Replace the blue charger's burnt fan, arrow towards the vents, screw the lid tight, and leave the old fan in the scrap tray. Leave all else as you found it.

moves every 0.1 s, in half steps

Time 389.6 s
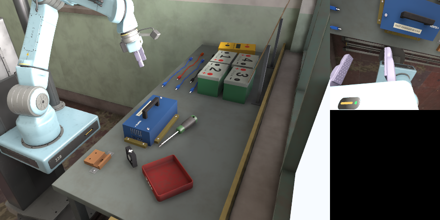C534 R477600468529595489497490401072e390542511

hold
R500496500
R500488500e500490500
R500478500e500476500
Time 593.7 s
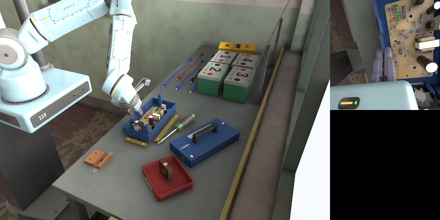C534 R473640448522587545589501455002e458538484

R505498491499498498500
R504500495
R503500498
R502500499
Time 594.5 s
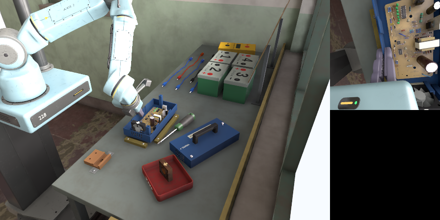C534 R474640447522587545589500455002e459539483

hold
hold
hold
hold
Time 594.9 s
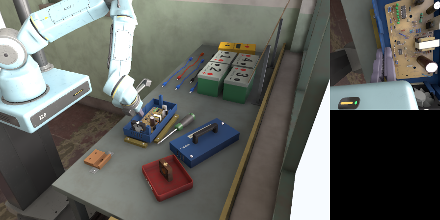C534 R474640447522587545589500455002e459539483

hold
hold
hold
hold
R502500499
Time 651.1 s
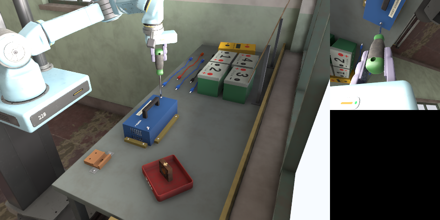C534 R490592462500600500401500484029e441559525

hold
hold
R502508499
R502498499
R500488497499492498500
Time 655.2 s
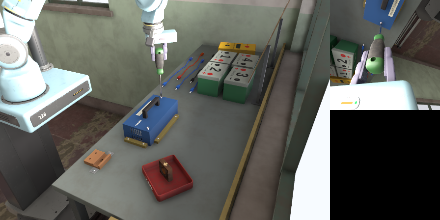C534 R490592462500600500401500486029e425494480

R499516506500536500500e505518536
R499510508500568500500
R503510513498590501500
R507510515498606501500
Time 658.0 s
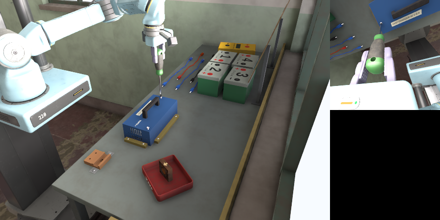C534 R491592460500600500438500421029e443559524

R497510510498596501500e491510512
R495510514497596500500e491510512
R496510511499586498500e491510512
R501510504500550500500e498508504
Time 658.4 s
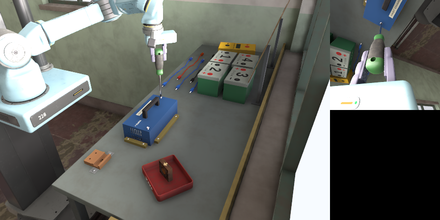C534 R490592462500600500402500482029e441560526

hold
R502510499
hold
R502506499
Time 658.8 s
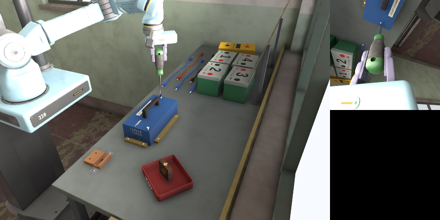C534 R490592462500600500401500485029e441559525

R502494499
R499486498499486498500
R499488493499442498500
R504494489500400500500
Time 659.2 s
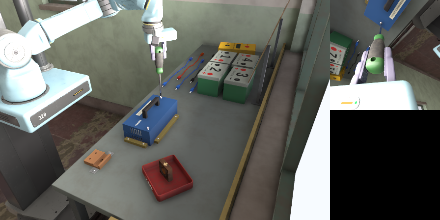C534 R490591461500600499410500456029e440555525

R509498488500382500500
R510498490500384500500
R511500489502384499500
R514500492502382499500
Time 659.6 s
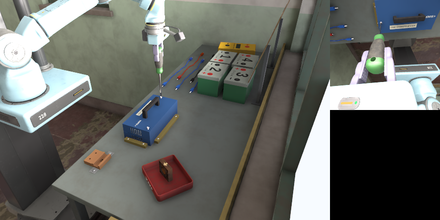C534 R492591459501600500478500402029e438540521

R516498498500382500500
R516498501500384500500
R515500506500380500500
R512500509500382500500
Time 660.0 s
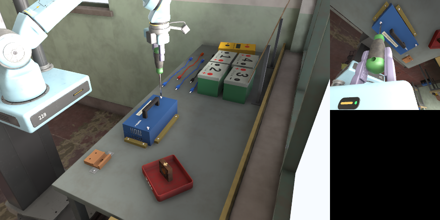C534 R495591459500600500553500415029e436526514

R511498511500382500500e487440460
R507498509502382499500e486440455
R504498512502382499500e485446458
R502500516500384500500e487454460
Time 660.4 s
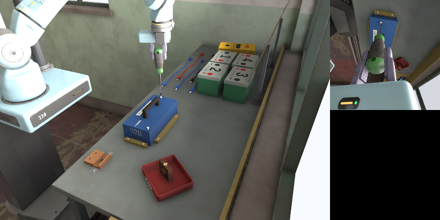C534 R497590461501600501599500489029e433513505

R501500517498382501500e485456458
R497498512500384500500e485458458
R493498513500382500500e484460457
R490500513500384500500e484462457
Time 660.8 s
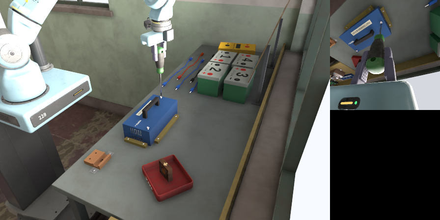C534 R496590465499600500562500578029e430504496

R487500510500384500500e484466457
R486500505500382500500e486468455
R484500502500382500500e486470455
R487498500500386500500e486474455
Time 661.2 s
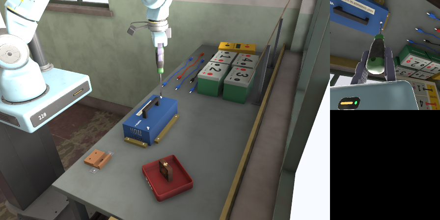C534 R493590466499600500478500598029e427497486

R488498497500394500500e490482467
R488500494500398500500e491488485
R488500491502404499500e494492495
R491500492500406500500e495494496
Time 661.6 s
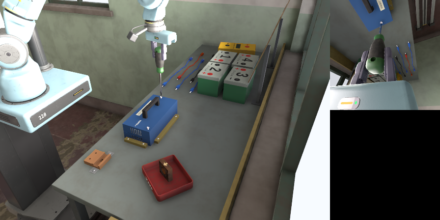C534 R491590465500600500416500555029e425494481

R494500489500406500500e496496495
R497500490500408500500e498496494
R499498488500408500500e498496494
R499498493500438500500e498498497
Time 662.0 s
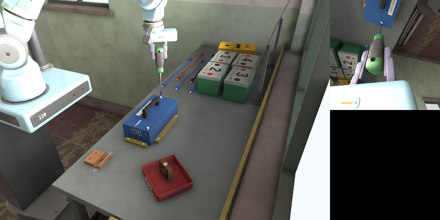C534 R490590463500600499400500490029e425493480

R498500497500476500500
hold
R500500500
hold
R500510500e505506509
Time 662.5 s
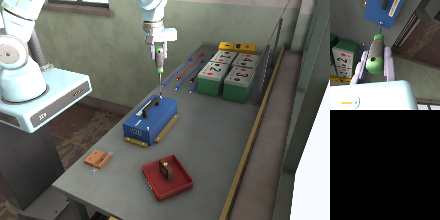C534 R490590462500600499401500485029e425493480

R498522501500504500500e510514520
R498520507500540500500e510518535
R500508510500588500500
R503508513500612500500
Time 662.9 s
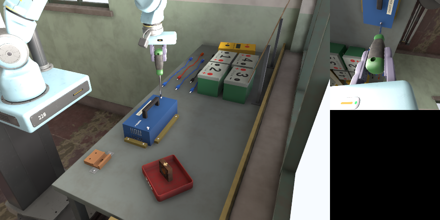C534 R490593463500600500402500518029e426496487

R507508515498616501500
R511508511500618503500
R513508510500620503500
R515510509498618501500e516548553
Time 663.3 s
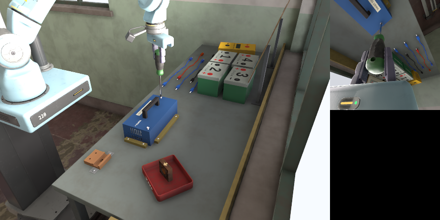C534 R492593466500600500451500587029e428504500

R515510506498620501500e518552552
R514510502500622500500
R513510497500618500500
R514510495500620500500
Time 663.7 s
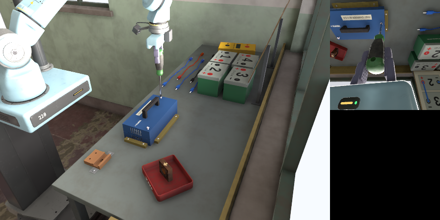C534 R495593466500600500538500592029e431516510

R513510490501618502500
R510510490500610500500
R507510489500598500500e516544518
R504510489500594500500
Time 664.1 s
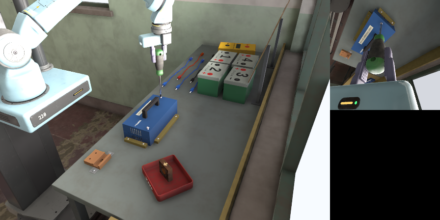C534 R497593464499600500593500536029e435527516

R503510488500604500500
R499510488499612498500
R496510488499620498500
R495510486500620500500
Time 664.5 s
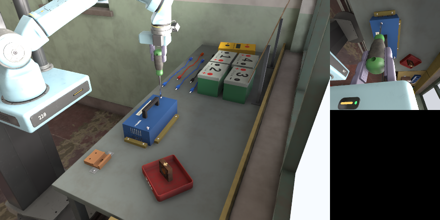C534 R496593461500600501590500456029e439539519

R491510489500622500500
R487510493499620498500
R485510494499620498500
R487510500497620500500
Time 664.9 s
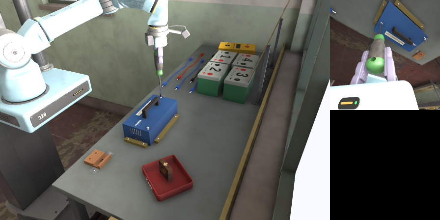C534 R494593459500600501522501402029e442552522

R487510503497612500500
R489510506497602500500e502544509
R489510506499600498500e496520508
R491510505500598500500e493510511
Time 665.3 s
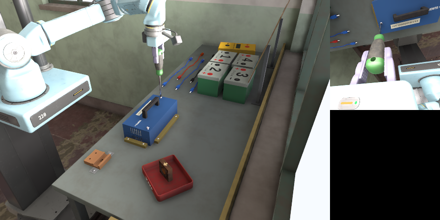C534 R491593460500600500446500416029e443559524

R492510506500598500500e493510511
R496510511498598501500e491510512
R497510512498596501500e490508513
R499510508498568501500e493510511
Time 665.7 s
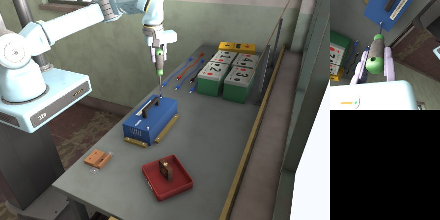C534 R490593462500600500406500465029e441559525

R500510503500528500500e498508504
R500510500
hold
hold
R502502499
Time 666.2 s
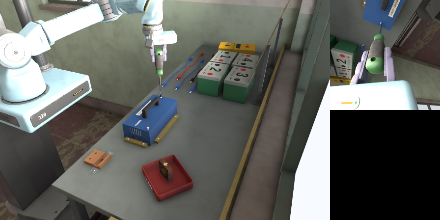C534 R490593462501600500401501485029e440559526

R503490500498498501500
R501486494500464500500
R501490489500418500500
R506496488500390500500
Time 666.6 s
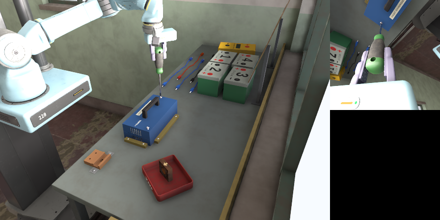C534 R490591461500600500406500466029e440553525

R510500490500382500500
R511500489502382499500
R513498490502384499500
R512498499499384498500
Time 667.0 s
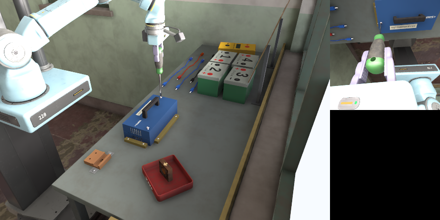C534 R492591459500600500478500403029e438538520

R516498501500382500500
R515500503500380500500
R514500502502382499500
R510498510500382500500e485436458
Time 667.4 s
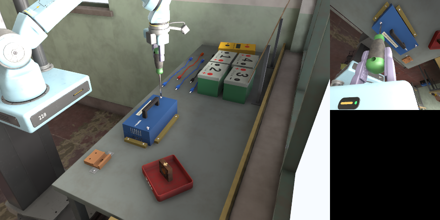C534 R495591459501600501563500422029e435524513

R510498510500384500500
R508498514500382500500
R503500513500384500500
R499500516500382500500
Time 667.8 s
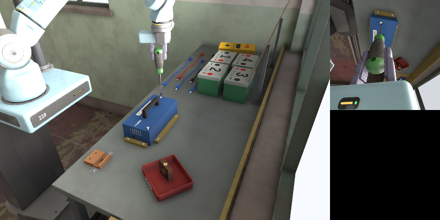C534 R497591462500600501600500501029e432512504

R497498515500384500500e486454455
R495498514500384500500e484454454
R493498511500382500500e484460454
R489500509500384500500e486464455
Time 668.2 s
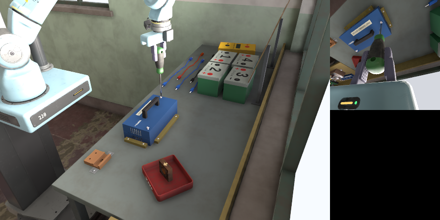C534 R496591465500600501570500571029e429503495

R486500508500384500500e484466457
R485500504500382500500e486470455
R486500501500384500500e487472454
R486498498500388500500e488476461
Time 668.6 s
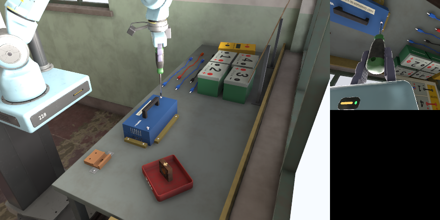C534 R493591466499600500477500597029e427496484

R489498496500398500500e490486477
R491500495500402500500e493492491
R491502492500406500500e494494495
R490500487502404499500e494494495
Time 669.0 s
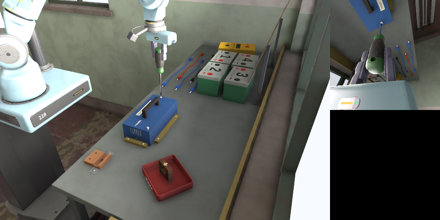C534 R491591465499600499417500556029e425494481

R493498488502404499500e496496495
R497498490500406500500e499496496
R500500490500420500500e499498496
R501500494500458500500
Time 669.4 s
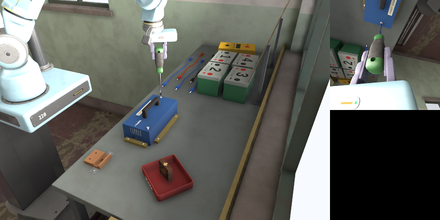C534 R490591462500600500400500490029e425493480

R499500498
hold
hold
R500504503
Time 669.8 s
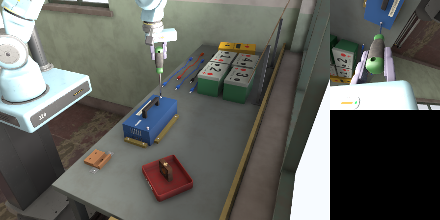C534 R490591462500600499401500485029e425493480

R500508503e501506512
R500514503e505510516
R500518503500508500500e509512518
R499514506500550500500
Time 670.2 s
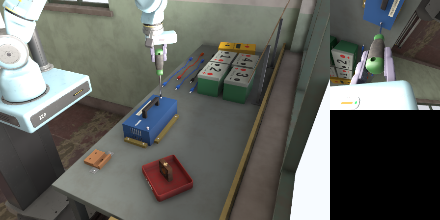C534 R490593463500600499401500486029e426495483

R500512513500594500500
R505512516498612501500
R508512514500618503500
R510512510501620502500
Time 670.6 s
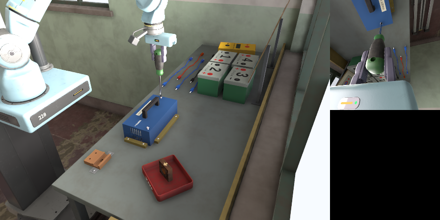C534 R490593465500600499414501552029e426500494

R512512509501620502500e517544555
R515512506500618503500e519550554
R516512505500620503500e521558552
R513512500500620500500e521560550
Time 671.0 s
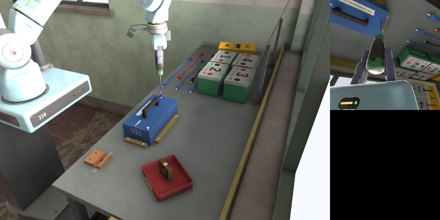C534 R493593466500600500488500599029e429510506

R513512497500620500500e523562546
R512512493501620502500
R511512491501618502500
R507512492500606500500e521556524
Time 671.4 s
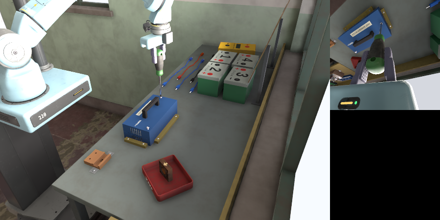C534 R496593465500600501577499564029e434522514

R504512492500596500500e519548518
R504512489501594502500e518548516
R503512488501606502500
R499512488500616500500
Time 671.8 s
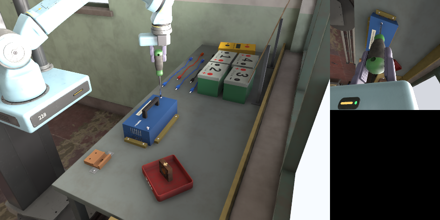C534 R497593462500600501600500506029e437532517

R495512486500620500500
R493512488500622500500
R490512490500620500500
R488512497497618500500
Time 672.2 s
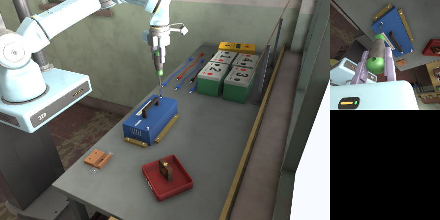C534 R495593459500600501558501418029e441546521

R488512497498620501500
R486512498500616500500
R487512500500610500500
R488510507497602500500e499540511
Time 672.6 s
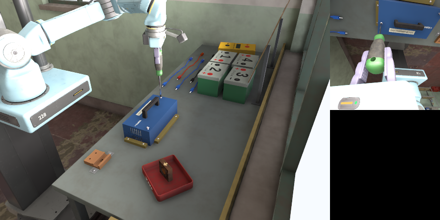C534 R492593459501600501486501401029e443559523

R491510507498600501500e491518515
R491512507500598500500e493510511
R492512509500596500500e491508512
R496510511498596501500e491510512
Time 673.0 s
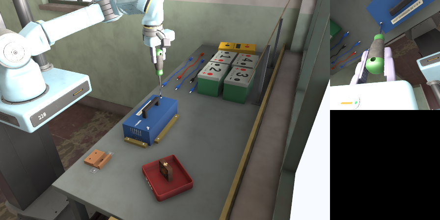C534 R490593461501600500423501437029e441560525

R499510511500592503500e495506506
R499510506501562502500e496506505
Re498508504
hold
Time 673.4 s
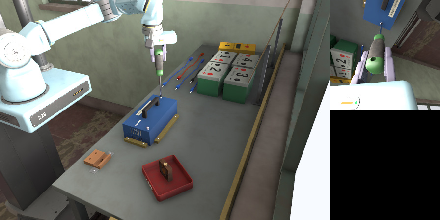C534 R489593462501600500401501485029e440560526

hold
R502496499
R500486500498492501500
R499484493500452500500
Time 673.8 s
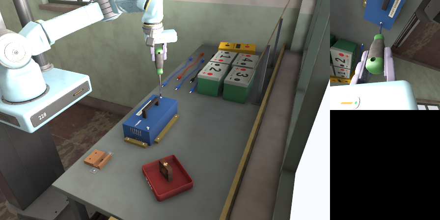C534 R490591462500600499403500477029e440558526

R503492490500406500500
R507498487500388500500
R510500490500384500500
R510500490502384499500
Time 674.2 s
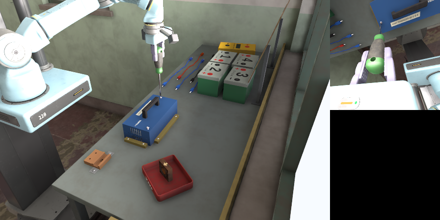C534 R491591460501600500453500412029e438544523

R513500490502382499500
R515498496500382500500
R516498501500384500500
R514498505500384500500e486432463
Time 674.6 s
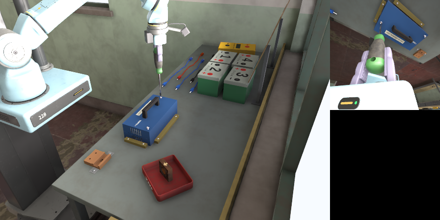C534 R494591459500600500539500408029e436530517

R513500507500384500500
R511498511500382500500
R510498513500382500500
R505498514500382500500
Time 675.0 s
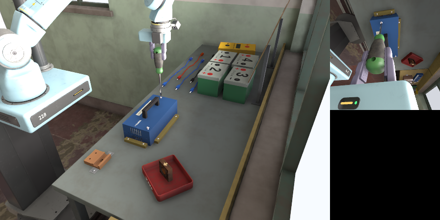C534 R497591461500600500597500474029e433517509

R503500513500382500500e486448455
R499500516500384500500
R495498514500384500500
R493500513500382500500
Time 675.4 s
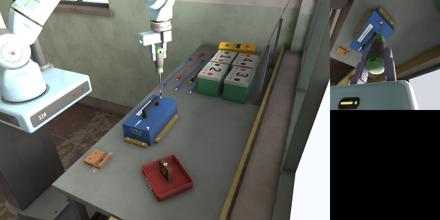C534 R496591464500600500587500549029e430507499

R490500510500382500500e485460451
R489500509500382500500e485462448
R486498505500384500500e486466453
R485498504500384500500e487470454
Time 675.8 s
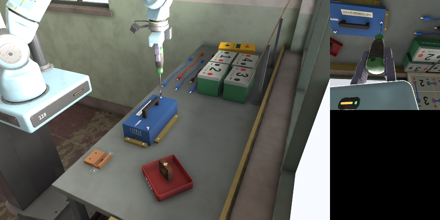C534 R494591466499600500516500599029e427498489

R486498501500382500500e487474454
R488500497500390500500e489482466
R489500496500398500500e492488483
R489500493500404500500e494492495
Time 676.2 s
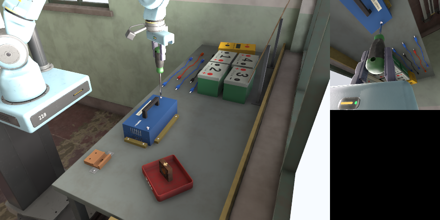C534 R491591466499600499430500572029e425494482

R491500492500404500500e495494496
R493500488502406499500e495496494
R495500486502406499500e496496495
R497498487500406500500e499498496
